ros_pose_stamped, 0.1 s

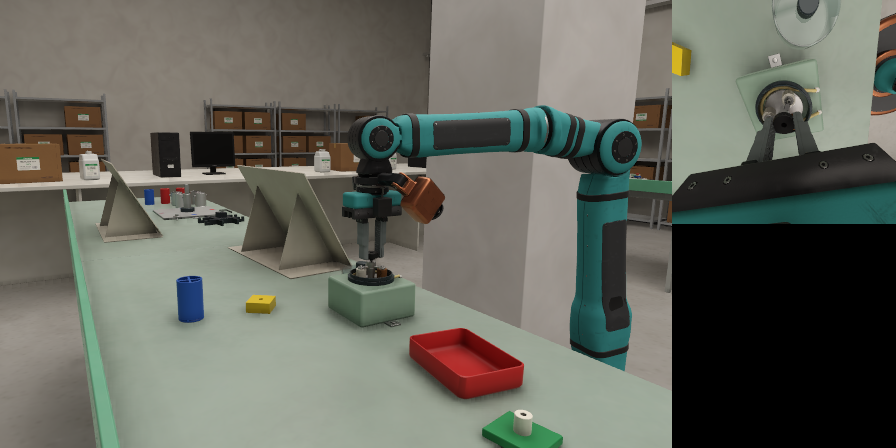R 649 -65 1026, 0 0 -100, -99 -12 0, 26. Camera 1079 773 1248, -38 -91 -17, -92 39 0
pose: {position: {x: 0.6492, y: -0.0645, z: 1.0258}, orientation: {x: -0.749, y: 0.662, z: 0.001, w: 0.001}}
gripper: {position: 0.0262}

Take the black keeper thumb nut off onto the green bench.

pose: {position: {x: 0.6491, y: -0.0645, z: 1.0252}, orientation: {x: -0.909, y: 0.417, z: -0.001, w: -0.001}}
gripper: {position: 0.0000}
